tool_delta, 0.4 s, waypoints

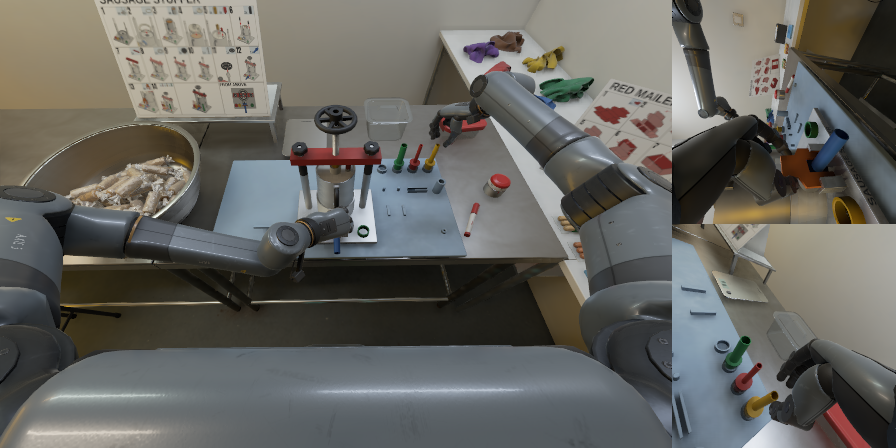R 330 505 625, 0 100 -1, -51 0 86, 29, tips 17 24 123, 26 69 125, 6 70 124, -13 40 66. L 1 548 348, 0 71 71, -98 15 -15, 14, tips 17 -25 123, 25 -67 125, 6 -45 63, -14 -43 57. Base. Head 0 58. Camera 655, 0 85 52, 100 0 0

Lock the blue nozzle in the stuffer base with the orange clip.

R500500500500500500501t500500500i500500500m500500500r500500500 L503501503500500500486t503481495i499519494m500500500r500500500 B500500500
